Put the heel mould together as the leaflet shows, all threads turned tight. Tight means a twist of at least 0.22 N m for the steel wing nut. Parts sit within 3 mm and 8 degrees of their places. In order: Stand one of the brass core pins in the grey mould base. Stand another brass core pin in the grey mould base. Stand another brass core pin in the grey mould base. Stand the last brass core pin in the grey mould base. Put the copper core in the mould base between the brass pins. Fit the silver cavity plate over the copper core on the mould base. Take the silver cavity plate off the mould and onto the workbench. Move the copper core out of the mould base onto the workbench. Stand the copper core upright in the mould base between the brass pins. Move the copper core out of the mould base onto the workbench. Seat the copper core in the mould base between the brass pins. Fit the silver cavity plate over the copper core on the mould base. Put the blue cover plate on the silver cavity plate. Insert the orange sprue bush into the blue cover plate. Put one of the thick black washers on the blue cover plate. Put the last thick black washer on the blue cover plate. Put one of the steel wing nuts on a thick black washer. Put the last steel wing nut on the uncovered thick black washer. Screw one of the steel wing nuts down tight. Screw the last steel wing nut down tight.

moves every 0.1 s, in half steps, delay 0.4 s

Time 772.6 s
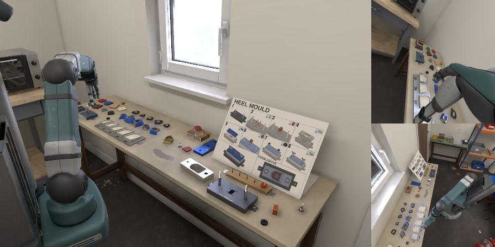C527 R383620566501600500486500599096t515488623i521606624m504606625e401557451

hold
Rm500498500
Ri498500500m500481499
Ri496500500m500456485
Ri495500500m501445462
Rm502459456
Ri498500500
Rm501496487
Rm501498493
Rm500500495
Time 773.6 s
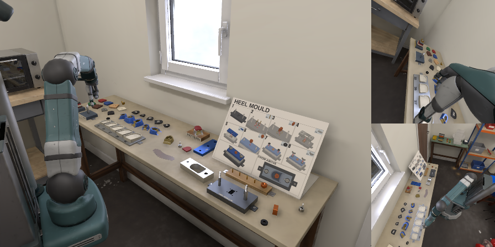C527 R383620566501600500486500599080t515488623i518606624m504562610e401557451

R500496500
R500490500e500490500
R500480500e500478500
R500472500e500470500
R500464498e500464500
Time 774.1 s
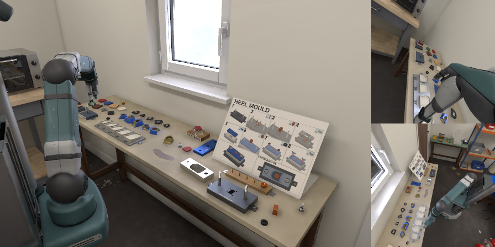C527 R383620566501600500486500599071t515488623i516605624m506543575e401557451

R500454500e500460498
R500448500e500458498
R500452500e500458500
R500456500e500458500
R500458500e500458500
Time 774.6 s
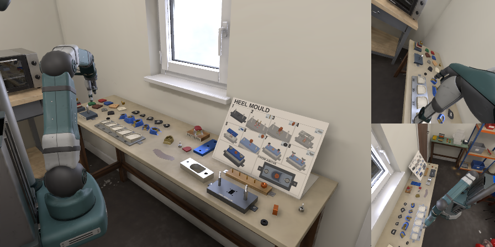C527 R383614566501600500486500599072t515488623i516605624m506544574e401551451

R500458498e500458500
R500462498e500458500
R500460500e500458500
R500458500e500458500
R500460500e500458500
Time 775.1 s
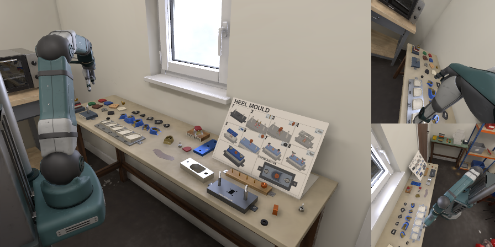C527 R383601566501600500486500599072t515488623i516605624m506544574e401539451

R500458500e500458500
R502456500e500458500
R502456500e500458500
R500458500e500458500
R500460500e500458500
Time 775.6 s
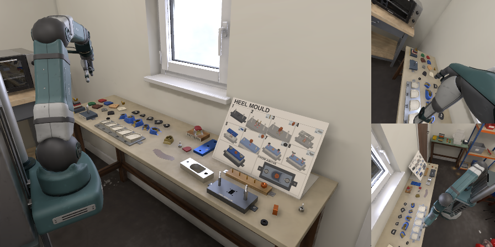C527 R382588566501600500486500599072t515488623i516605624m506544574e401527451

R500460498e500458500
R500458498e500458500
R500458500e500458500
R500458500e500458500
R500458500e500458500
